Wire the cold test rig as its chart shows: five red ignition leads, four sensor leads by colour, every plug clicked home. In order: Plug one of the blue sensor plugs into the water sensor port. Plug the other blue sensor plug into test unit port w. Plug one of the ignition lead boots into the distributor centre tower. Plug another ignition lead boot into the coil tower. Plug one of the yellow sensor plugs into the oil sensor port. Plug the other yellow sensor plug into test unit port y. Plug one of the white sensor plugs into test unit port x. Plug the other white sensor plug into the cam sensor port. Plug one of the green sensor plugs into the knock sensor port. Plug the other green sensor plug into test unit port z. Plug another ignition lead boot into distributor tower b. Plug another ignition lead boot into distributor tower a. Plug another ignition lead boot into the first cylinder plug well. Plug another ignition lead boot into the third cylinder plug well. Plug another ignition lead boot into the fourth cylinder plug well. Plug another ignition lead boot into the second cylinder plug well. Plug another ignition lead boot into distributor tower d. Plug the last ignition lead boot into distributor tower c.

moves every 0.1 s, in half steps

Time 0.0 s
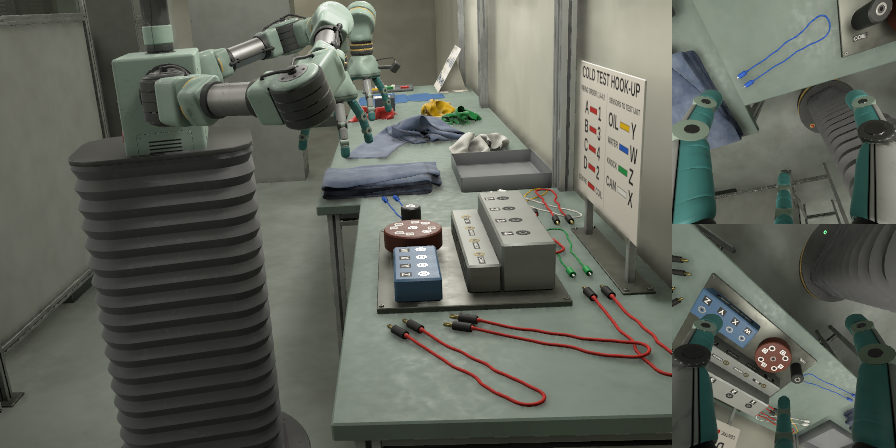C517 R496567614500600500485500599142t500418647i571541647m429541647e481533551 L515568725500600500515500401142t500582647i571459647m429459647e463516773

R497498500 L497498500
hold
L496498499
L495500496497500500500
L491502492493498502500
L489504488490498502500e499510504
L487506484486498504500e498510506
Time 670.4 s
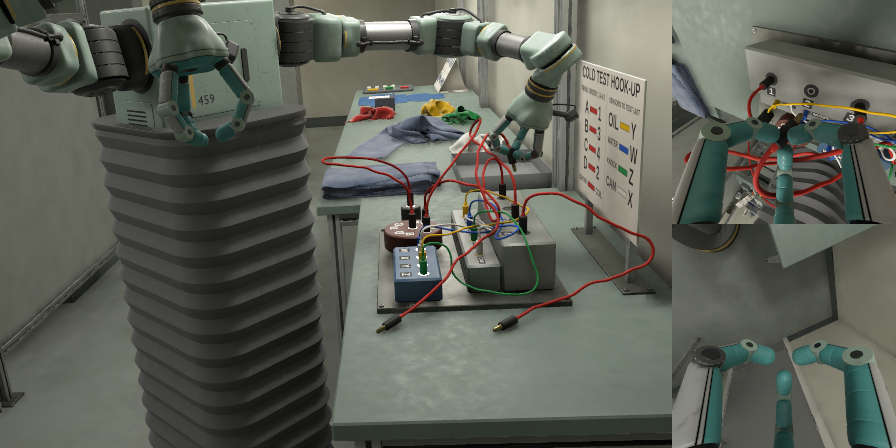C517 R457535462514597479554474420022t500481633i516510633m484510632e381495464 L587581622473588539550548428013t500513630i513493632m486493632e561519653

L489576509542512525500t500499500e519534388
L484566500534508518500t500495498i489506493m511505494
L486548498522504511500t500494497i488506492m513506492
L487526500t500497498i490505494m510504495
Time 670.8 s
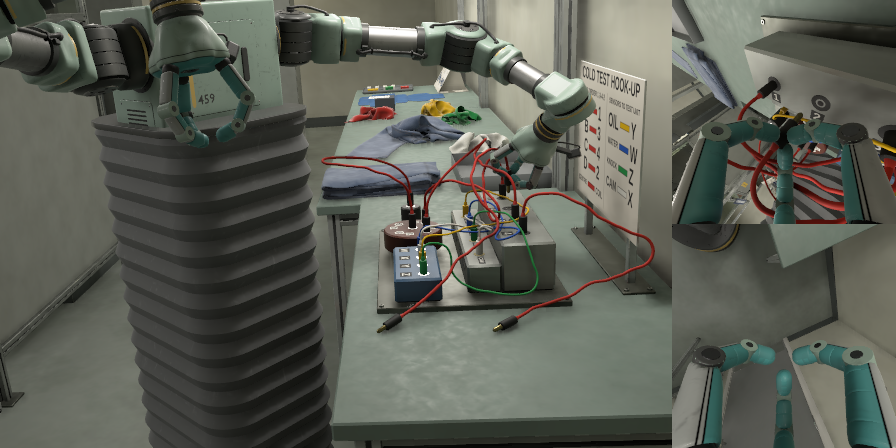C517 R458535462514597479554474420022t500481633i516510633m484510632e381495464 L586594624464571561536571439012t500512630i513494632m486493632e564524638

Lt500497498m510504494
L496500502
hold
hold
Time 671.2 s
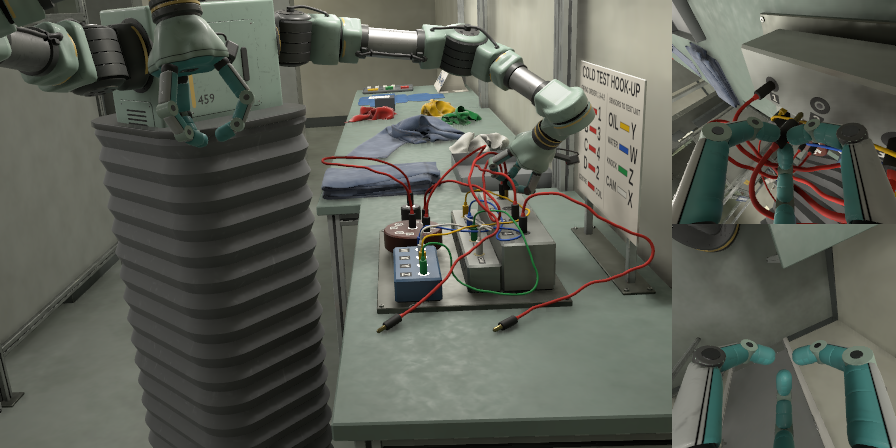C517 R457535462514597479554474420022t500481633i516510633m484510632e381495464 L585596625464570562535572440012t500512630i513494633m486494632e564525637

hold
hold
L496496499
L494496498
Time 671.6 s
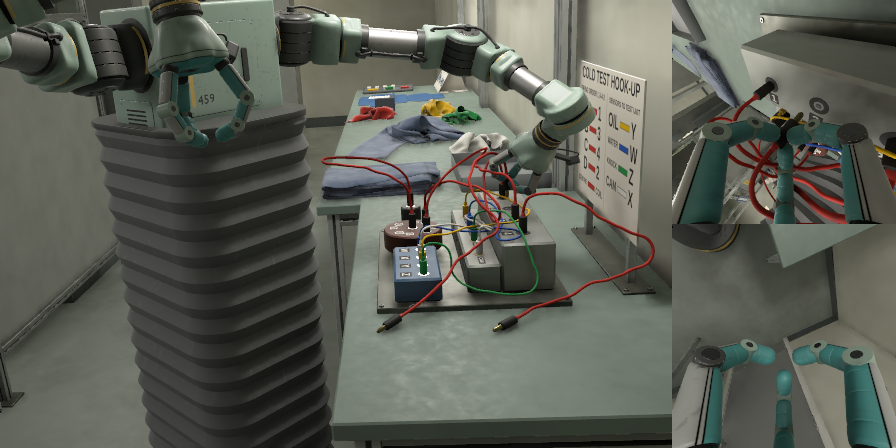C517 R457535462514597479554474420022t500481633i516510633m484510632e381495464 L585596624464570562535572440012t500512630i513494633m486494632e564525637

hold
hold
hold
hold
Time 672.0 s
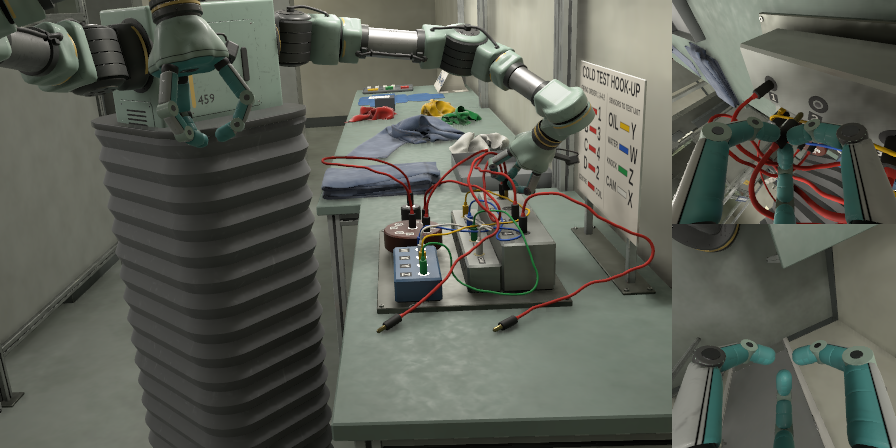C517 R457535462514597479554474420022t500481633i516510633m484510632e381495464 L585596624464570562535572440012t500512630i513494633m486494632e564525636

L502504494497500500500
L506510490494500498500
L509516484491500495500
L507518485491500495500
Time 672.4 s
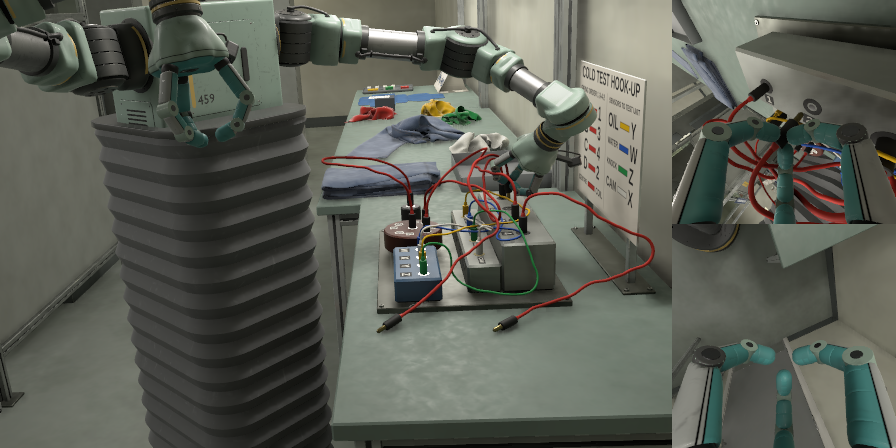C517 R457535462514597479554474420022t500481633i516510633m484510632e381495464 L586597623464571560536570438012t500512630i513494633m486494632e564527636

L502518488494500495500
L497514497
L490510502
L489508504
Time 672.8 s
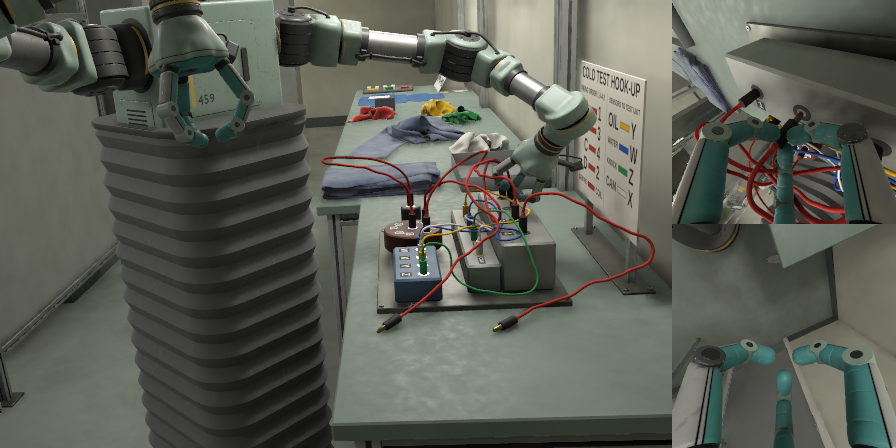C517 R457535462514597479554474420022t500481633i516510633m484510632e381495464 L586601621466574558537568437012t500512630i513494633m486494632e563529636

L490506502
L496506502
L499508502
L499508502498500499500
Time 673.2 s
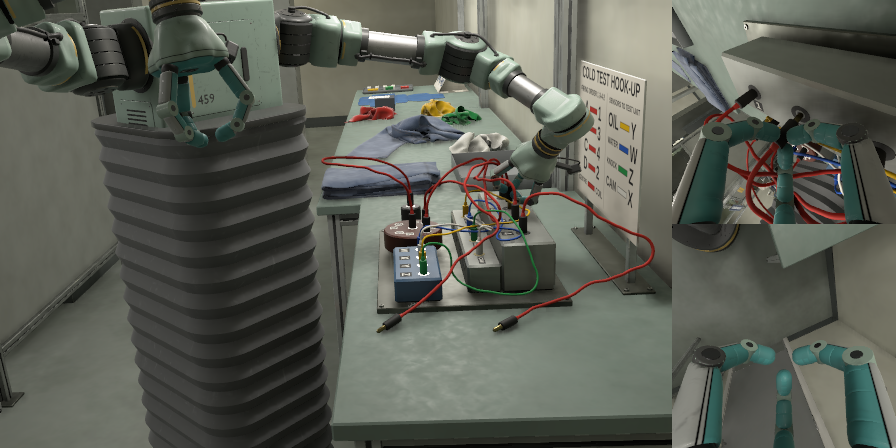C517 R457535462514597479554474420022t500481633i516510633m484510632e381495464 L586602621466574558537568436012t500512630i513494633m486494632e563529636

L497508500491500495500t500497499i489505493m511505494
L497506500482500490500t500496499i488506492m512506493
L499506502475500486500t500496498i486507491m513506492
L500504500470500483500t500496498i486507490m514507491
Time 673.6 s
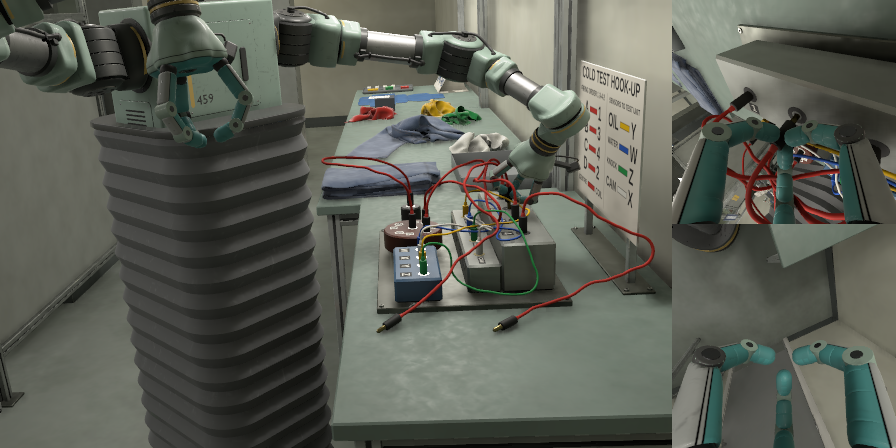C517 R457535461515597479554474420022t500481633i516510633m484510632e381495464 L586603621469579553540561432010t500510629i513493633m486493632e563529641

L500504500469500484500t500496498
L500506500467500483500
L502506501469500484500m515507491
L502504501469500481500i485508490
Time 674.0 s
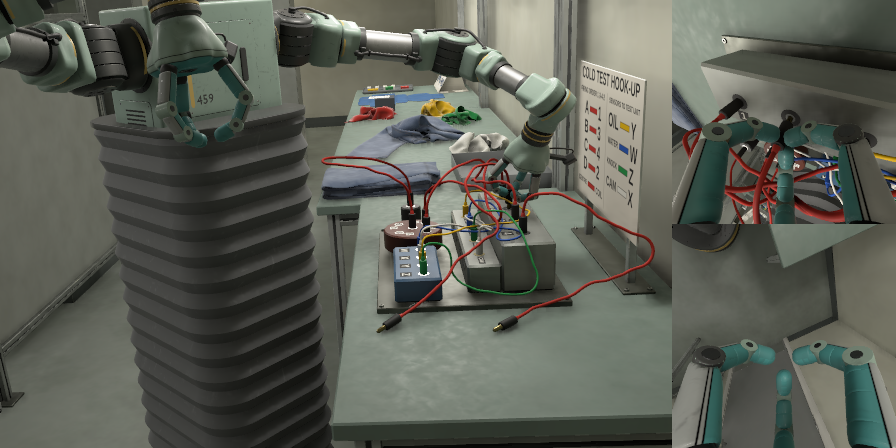C517 R457535462514597479554474420022t500481633i516510633m484510632e381495464 L586604620477589539545545423010t500509629i513493633m486494632e560528652

L500500500470500483500
L500500500470500483500t500496497
L498500499479500488500
hold
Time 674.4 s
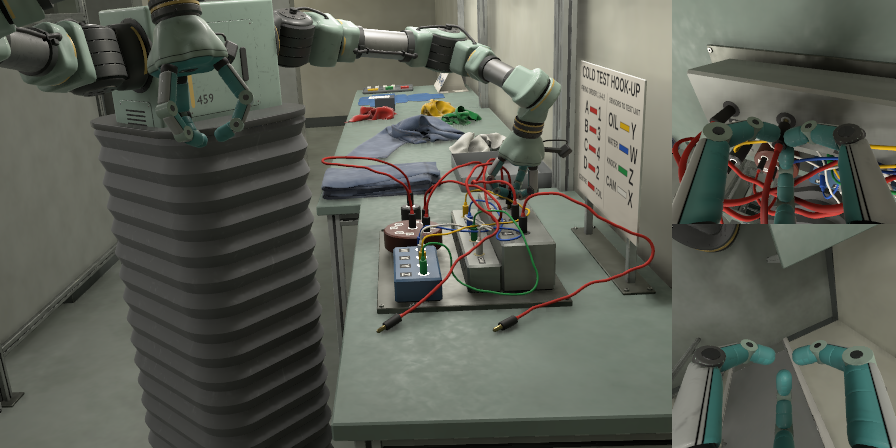C517 R457535462514597479554474420022t500481633i516510633m484510632e381495464 L587603620486596525548529417010t500509630i513494633m485494633e557526662

hold
Lm516506490
hold
hold
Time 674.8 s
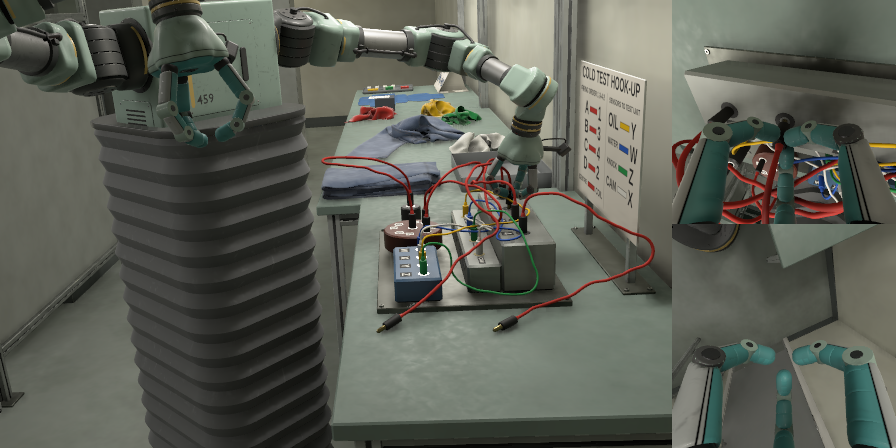C517 R457535462514597479554474420022t500481633i516510633m484510632e381495464 L587603620487596523548527417010t500509630i513494633m485494633e557526663

hold
L498492499
L498482499498500499500
L498474499
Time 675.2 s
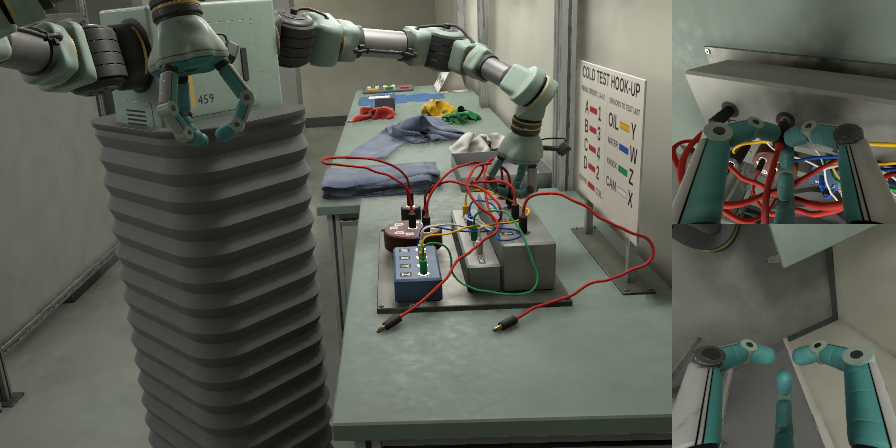C517 R457535462514597479554474420022t500481633i516510633m484510632e381495464 L587603620486596523549527417010t500509630i513494634m486495633e557526663

L500470497t500495497
L498472499i485507489
Lt500496498i486506490m515505490
hold
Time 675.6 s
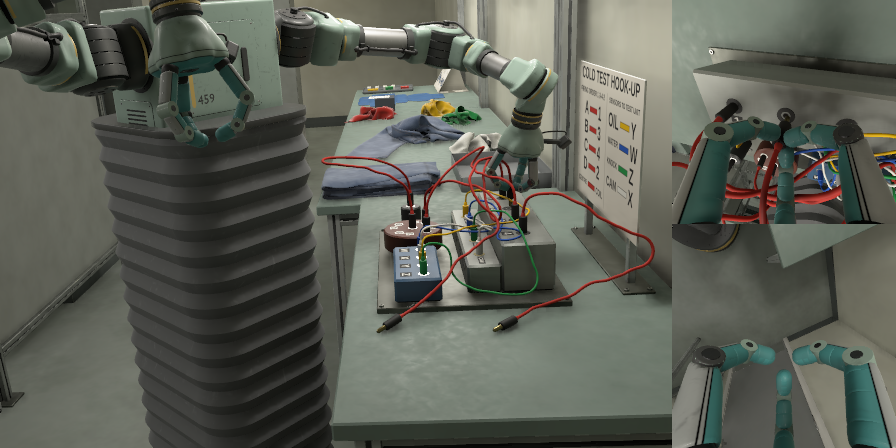C517 R457535462514597479554474420022t500481633i516510633m484510632e381495464 L587600620487597522549526417009t500509629i513494634m486495634e557524664

Lm514505491
Lt500497499
hold
hold
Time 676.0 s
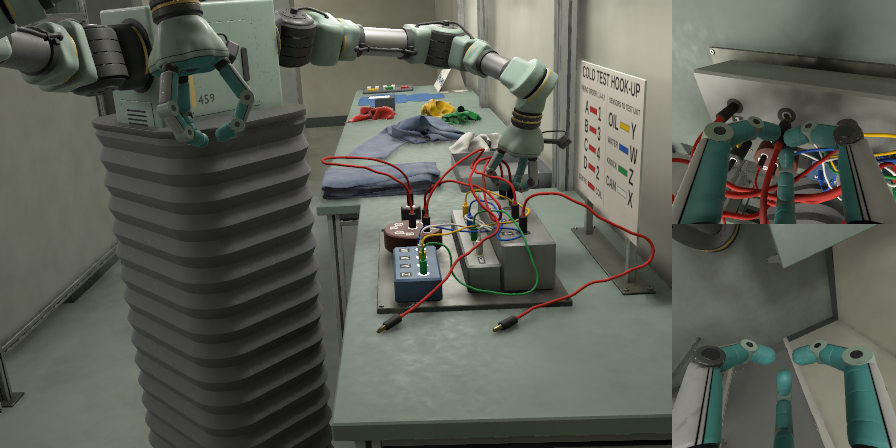C517 R458535462514597479554474420022t500481633i516510633m484510632e381495464 L587600620487597522549526417009t500509629i513495634m486495634e557524664

L497496500
hold
Li487506491
hold
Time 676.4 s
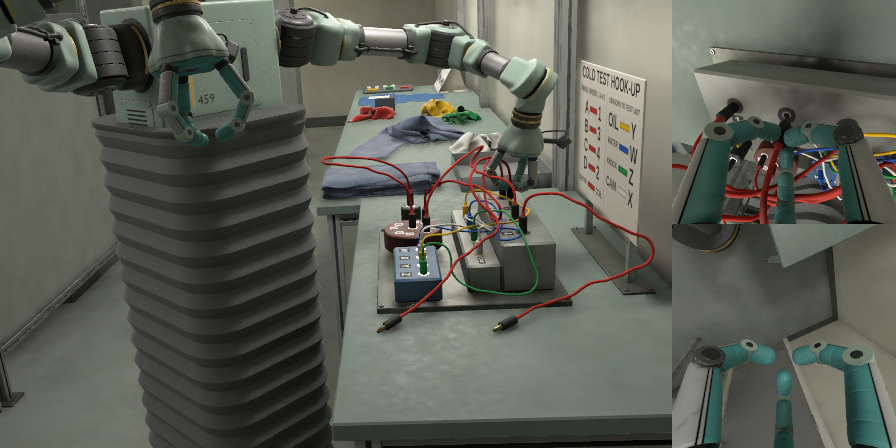C517 R457535462514597479554474420022t500481633i516510633m484510632e381495464 L587600620487597522549526417009t500509629i513495634m486495634e557524664

hold
Lm513504491
hold
hold
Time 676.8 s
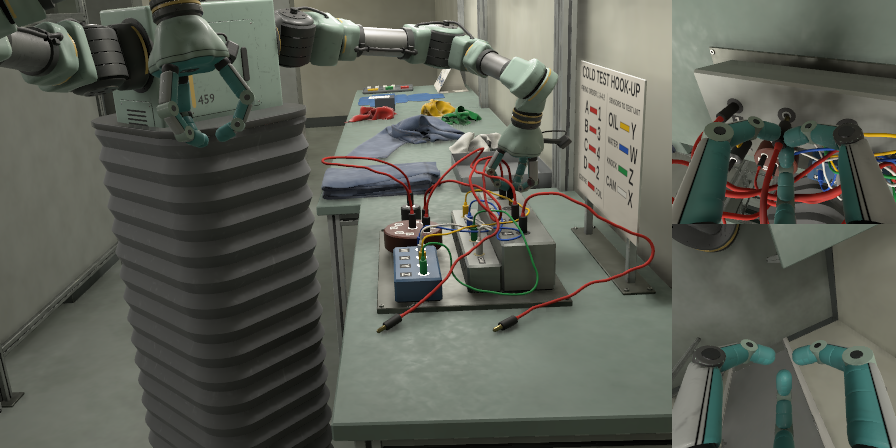C517 R457535462514597479554474420022t500481633i516510633m484510632e381495464 L587600620487597522549526417009t500509629i513495634m486495634e557524664

hold
L498496506494500498500
L498494509491500495500
L497498510
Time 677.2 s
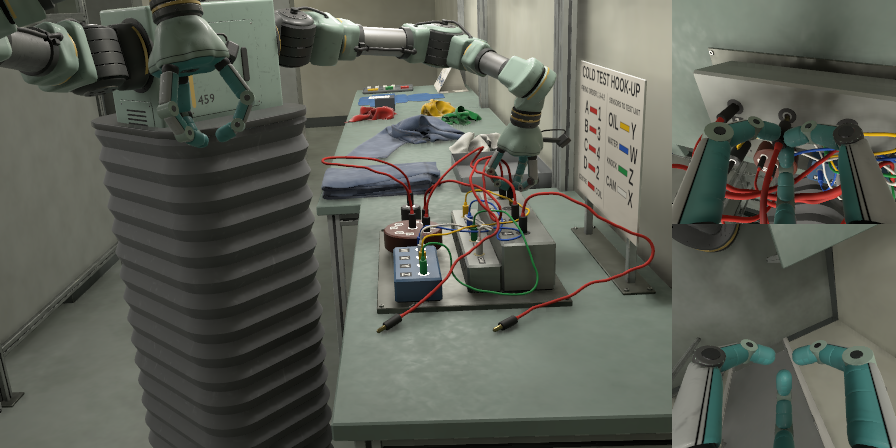C517 R458535462514597479554474420022t500481633i516510633m484510632e381495464 L587599621488597520549523416009t500509629i513495634m486495634e556524665

L495504506
L492508504
L490510502
L492508501
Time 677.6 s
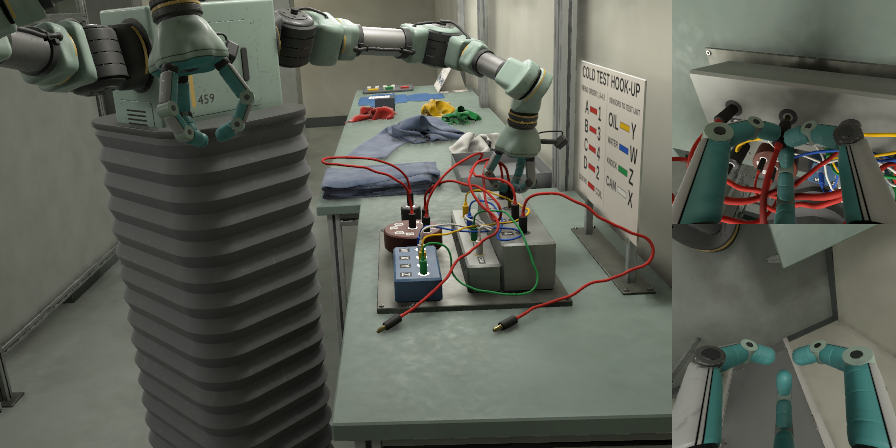C517 R457535462514597479554474420022t500481633i516510633m484510632e381495464 L586601621489598519549522416009t500509629i513495634m486495634e555524667

L494508500
L497508500
L497508500
L497508500
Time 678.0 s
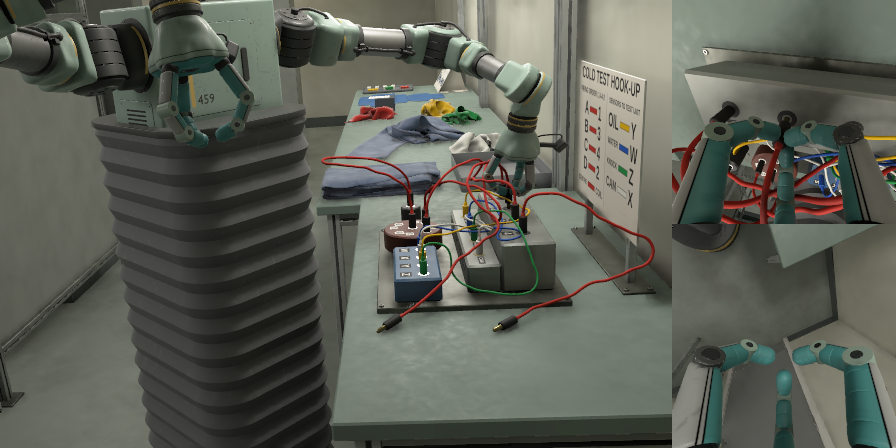C517 R457535462514597479554474420022t500481633i516510633m484510632e381495464 L586603621489598519549522416009t500509630i513495634m486495634e555524667

L500508500
L501508498t500498499i488505492m513504492
L503508497
hold
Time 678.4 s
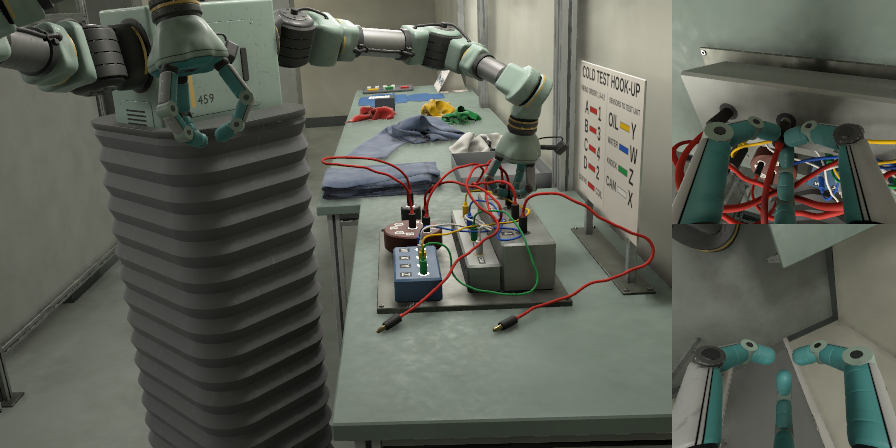C517 R457535462514597479554474420022t500481633i516510633m484510632e381495464 L586604621489598519549522416009t500509630i513495634m486495634e556525666

hold
hold
Lm512504492
hold
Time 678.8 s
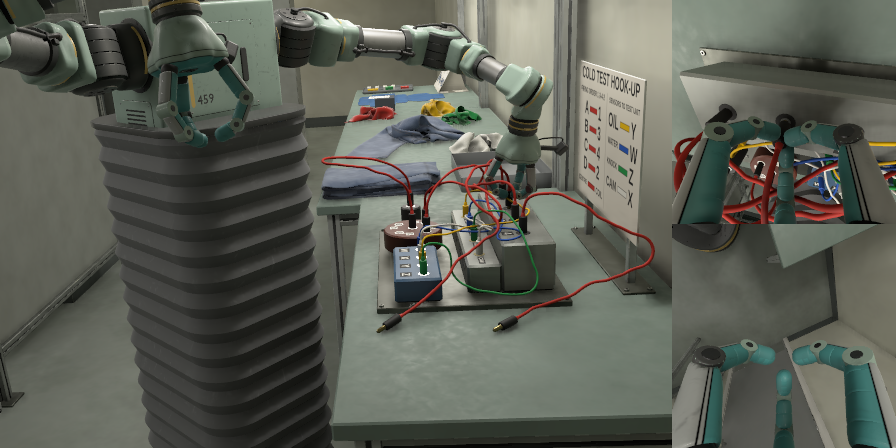C517 R457535462514597479554474420022t500481633i516510633m484510632e381495464 L586604621489598519549522416009t500509630i513495634m486495634e556525666

Lt500498499
L498500499498500499500m512504493
L498500499494500495500t500501500i492503494m509502494
L499500502490500494500t500506502i498499497m503499497
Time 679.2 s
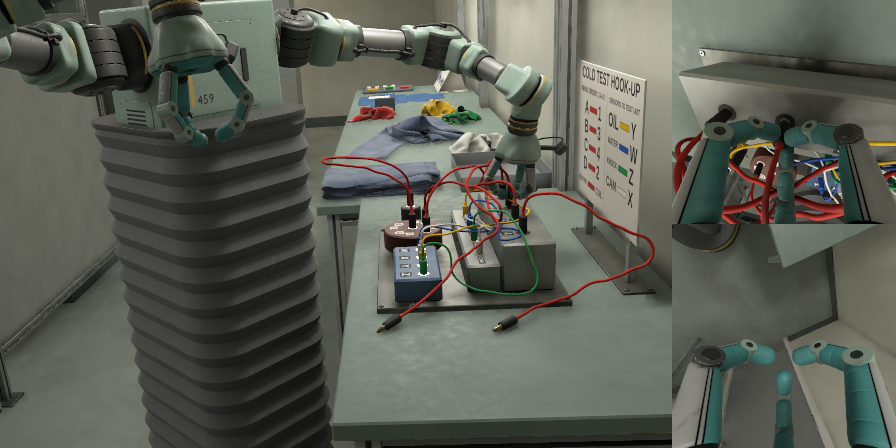C517 R457535462514597479554474420022t500481633i516510633m484510632e381495464 L586604621490598518549521416010t500510630i513495634m486495633e556525666

L495502506485500490500t500509503i503496499m499496499
L492500509482500490500i503496499m498496499
L490498512482500490500i503497500m498497500
L490496512487500491500t500502500i502498500m499497500
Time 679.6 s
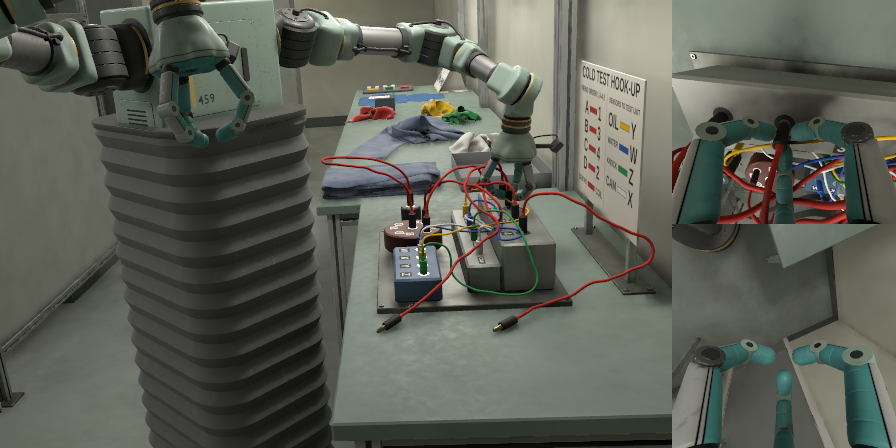C517 R458535462514597479554474420022t500481633i516510633m484510632e381495464 L586605621494599510550512414020t500518633i516491633m484491632e553524672

L491496508491500495500i501500500
hold
hold
Lt500496500i496502500m503501500
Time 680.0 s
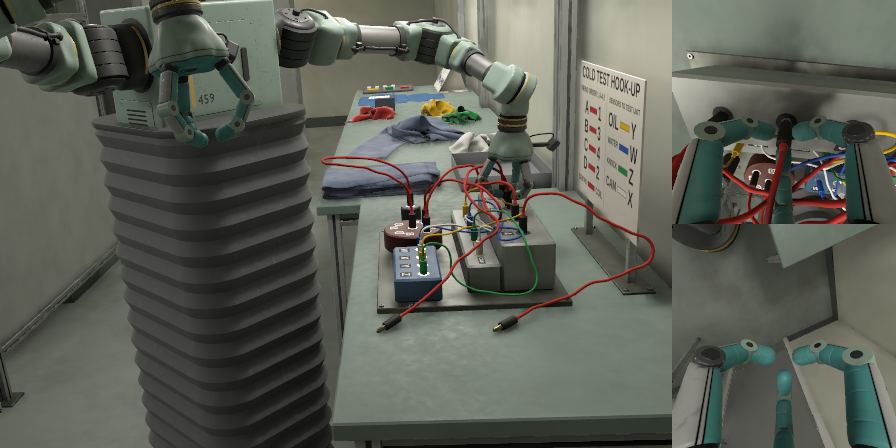C517 R457535462514597479554474420022t500481633i516510633m484510632e381495464 L585605622496600506550507414022t500519632i517491633m484490632e552522675

Lt500495500m504502500
L497496500i495502500m504503500
Lt500496500i495503500m504503500
Lt500501500m499500500
Lt500497498i495503497m505503497
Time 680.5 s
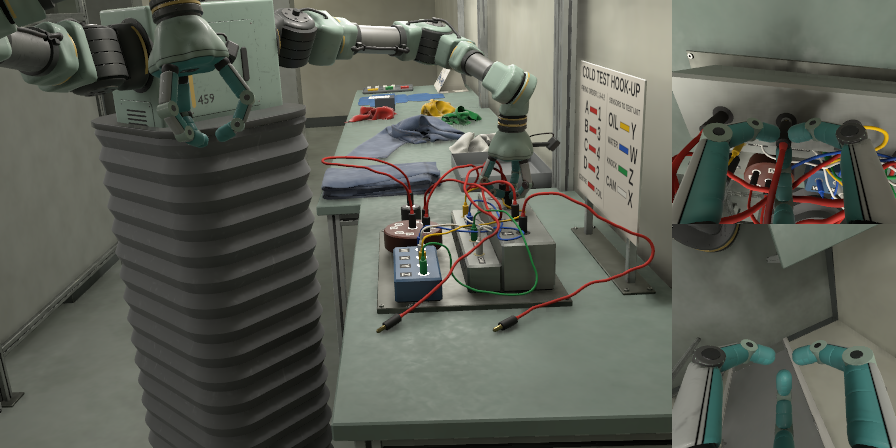C517 R457535462514597479554474420022t500481633i516510633m484510632e381495464 L585605622496600506550507414012t500514633i512493633m487492633e551522675

Lt500489493i486508488m515509489
Lt500485490i482510483m520511484
hold
L497498500
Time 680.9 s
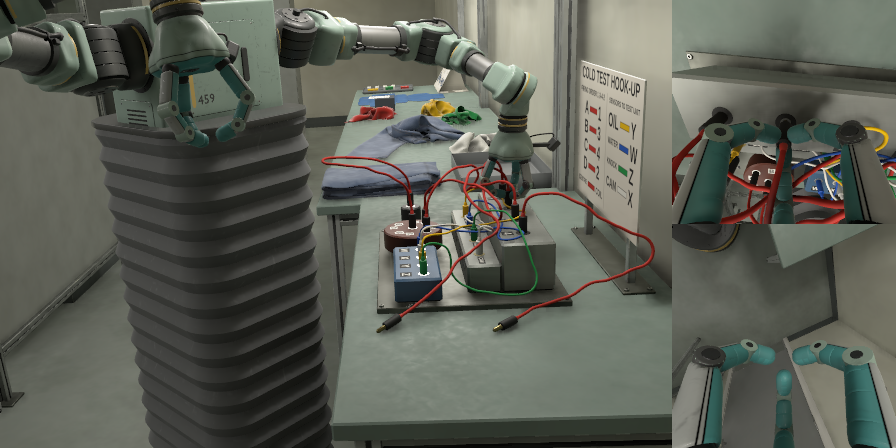C517 R458535462514597479554474420022t500481633i516510633m484510632e381495464 L586605622496600506550507414010t500513632i511494632m488493632e552522675

L498498499i482510485
L500502497
L500506497
L500514497t500486490i481511484m520511484
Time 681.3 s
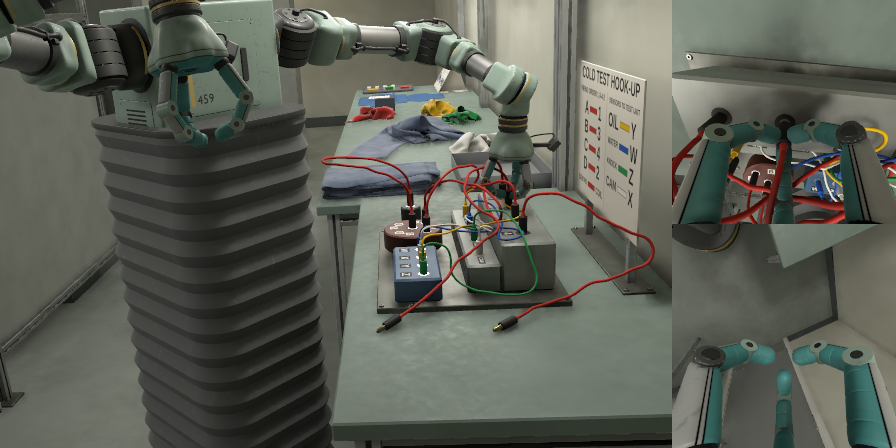C517 R457535462514597479554474420022t500481633i516510633m484510632e381495464 L586605621496600506550507414010t500513632i510493632m488493632e552523674

L498518499t500484488i479512481m522513481
L498522499t500482486i477514478m524514478
L497524500i477514477m524514477
L498522499
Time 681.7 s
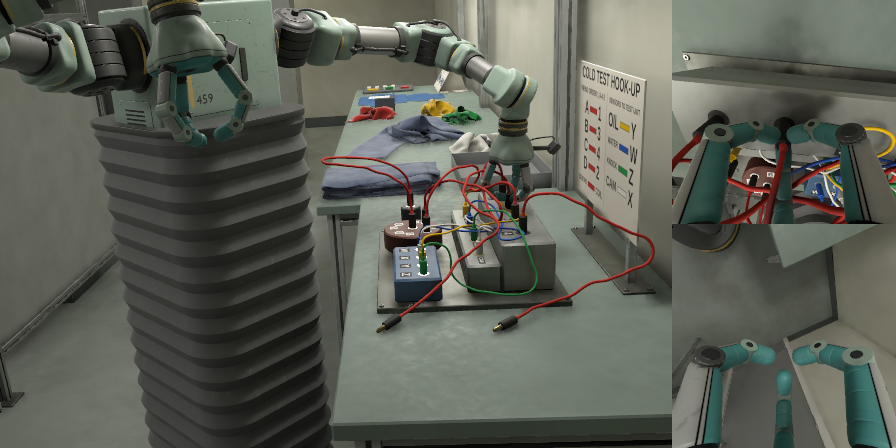C517 R457535462515597479554474420022t500481633i516510633m484510632e381495464 L586606621496600506551507414010t500512632i511493632m488493632e552524673

L498518499t500482486
hold
hold
L498512499
L498506499
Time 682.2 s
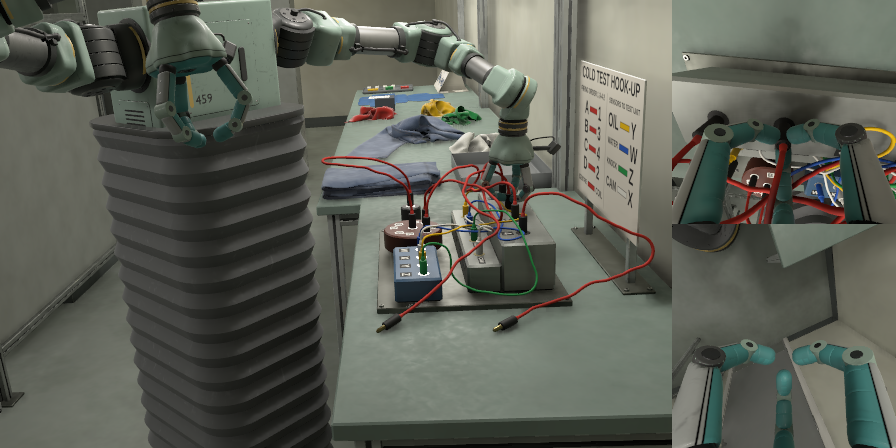C517 R457535462515597479554474420022t500481633i516510633m484510632e382495464 L586607621497600506551507414010t500512632i511493632m488492632e552524673

L498500499
L498498499
hold
hold
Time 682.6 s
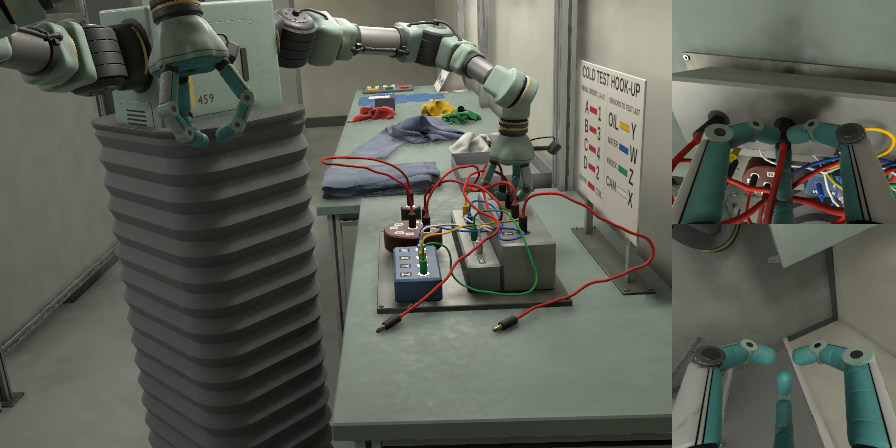C517 R458535462514597479554474420022t500481633i516510633m484510632e382495464 L586606621496600506550508414010t500512632i510493632m488492632e552524673

hold
Lt500484488i479513480m523514480
L498498499t500492494i488508490m514508490
Lt500501499i500501498m502501498
Lt500505501i505498501m497499501
Lt500506501m496498501
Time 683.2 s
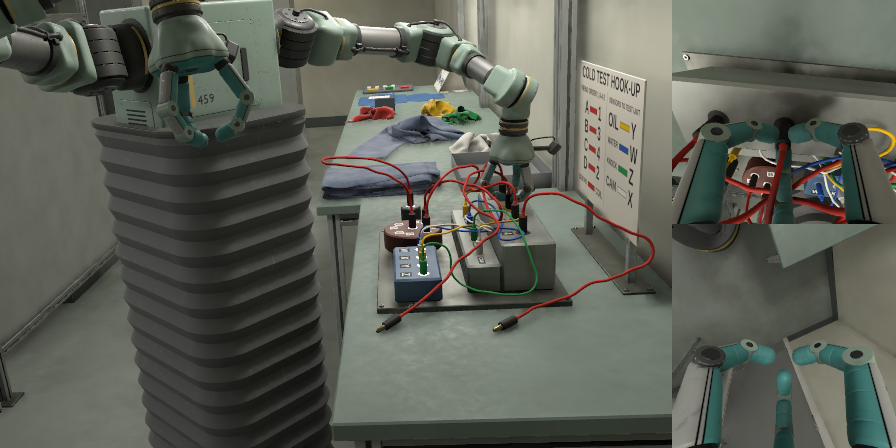C517 R457535462514597479554474420022t500481633i516510633m484510632e381495464 L586606621496600506550507414013t500514632i512492632m487492632e552524674

Li504498501
Lt500501500i502499500
Lm499500500
L496490502t500501500i501500500m498499500
L497476500
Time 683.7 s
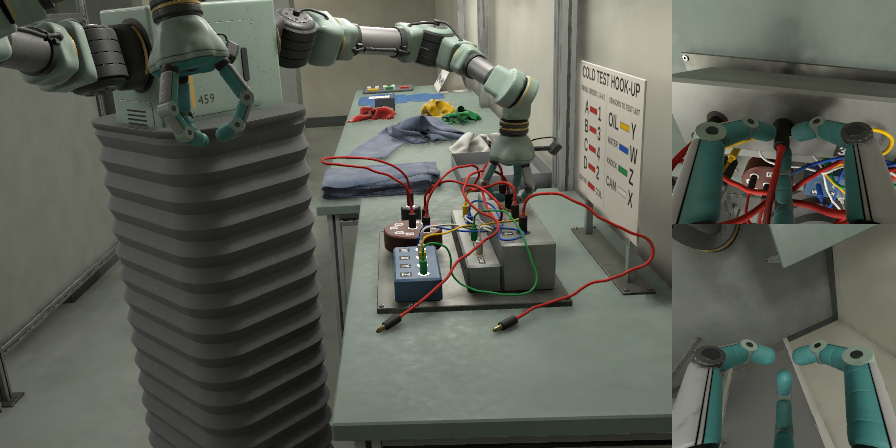C517 R457535462514597479554474420022t500481633i516510633m484510632e381495464 L586606621496600506550507414021t500518633i516491633m484491633e552523673

L498456499m498499500
L498432496
L498404496
L497374495500498497500
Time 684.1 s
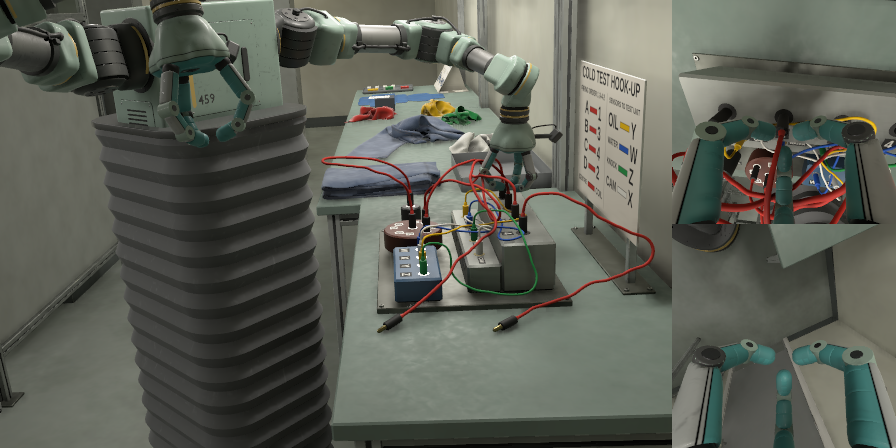C517 R458535462514597479554474420022t500481633i516510633m484510632e381495464 L586598621496600506550507414022t500519633i516491633m483490633e551521675

L492354491498494496500
L489344485497488495500
L485344477497482495500m501500500
L483348467497480495500
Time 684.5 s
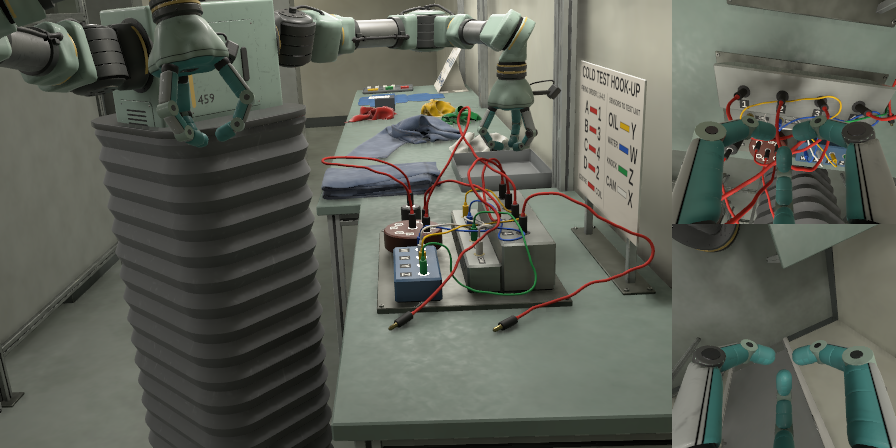C517 R457535462514597479554474420022t500481633i516510633m484510632e381495464 L585574619499600504555504417023t500519633i516491633m482490633e550515677

L479352453495476493500
L474358444495474493500
L468366433492468494500
L462376424491466492500e529454438
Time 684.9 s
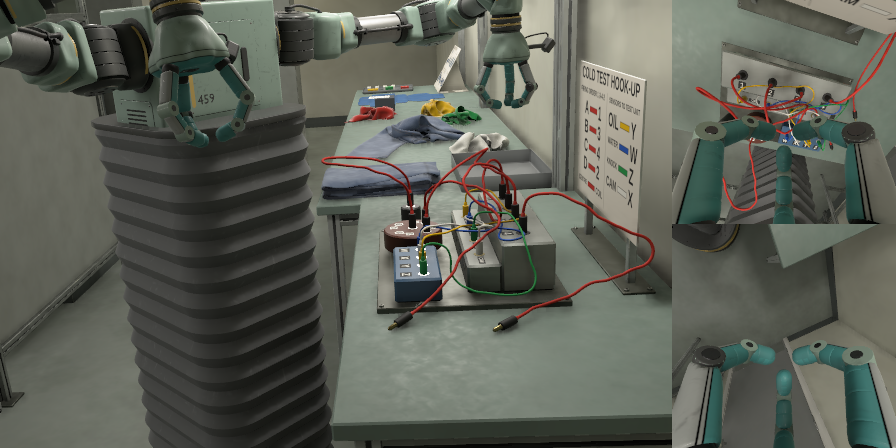C517 R458535462514597479554474420022t500481633i516510633m484510632e381495464 L583554612502600502565500424022t500519633i516491633m483490633e554511672

L457390414489462491500
L455402404489460491500
L450418398489456491500
L448432391487454491500
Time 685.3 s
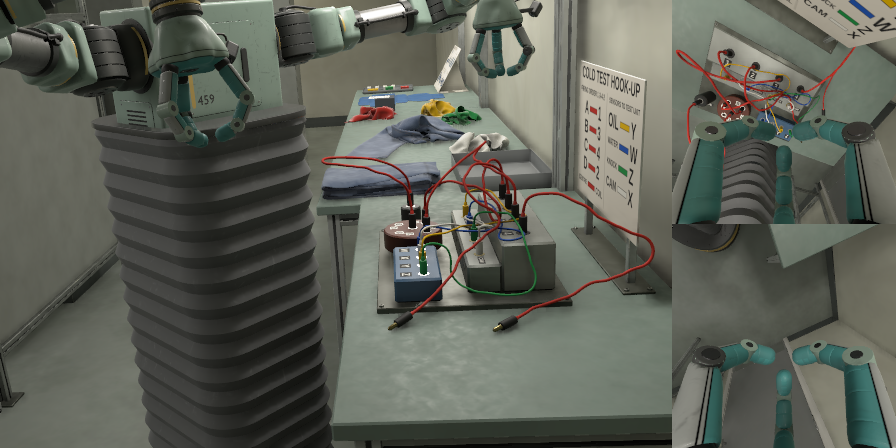C517 R457535462514597479554474420022t500481633i516510633m484510632e381495464 L576535595508600496581492441022t500519633i516491633m483490633e558503661

L445450385485452490500
L445466383482452490500
L445486385481452492500
L448508391480450493500
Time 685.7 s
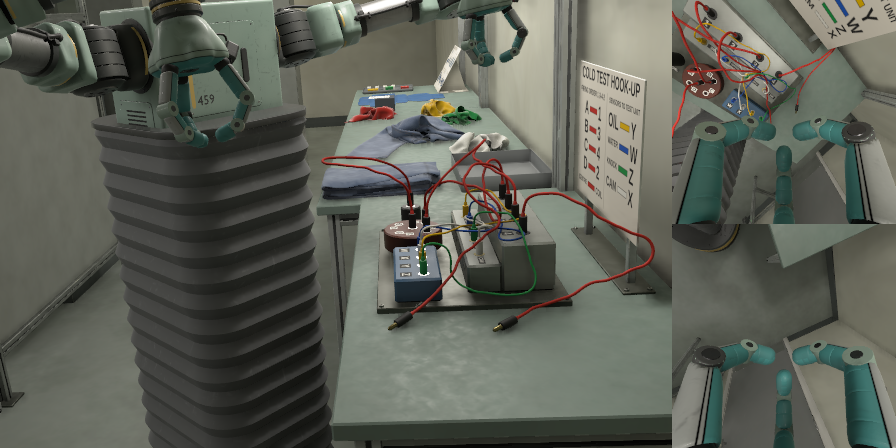C517 R457535462514597479554474420022t500481633i516510633m484510632e381495464 L568529576515598491592483466022t500519633i516491633m483490633e561496648

L456526410481454494500
L468540436483464496500
L480536465487476497500
L489524485
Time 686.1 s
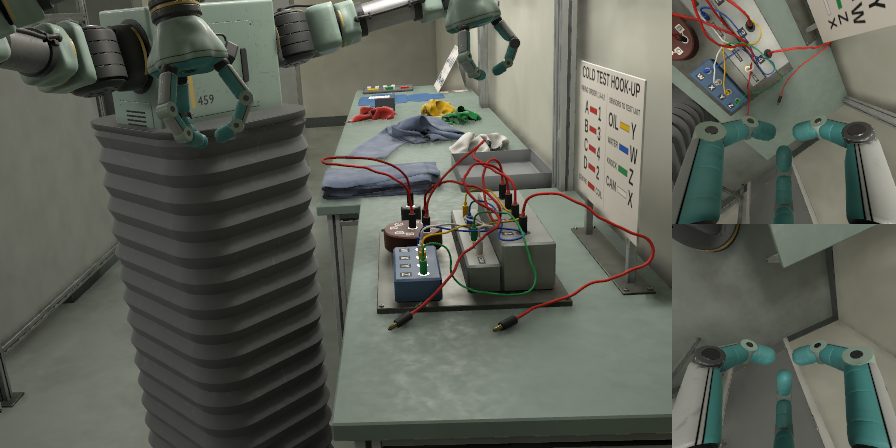C517 R457535461514597479554474420022t500481633i516510633m484510632e381495464 L562534563520597486597478489022t500519633i516491633m483490633e563496639

hold
hold
L499498502
hold
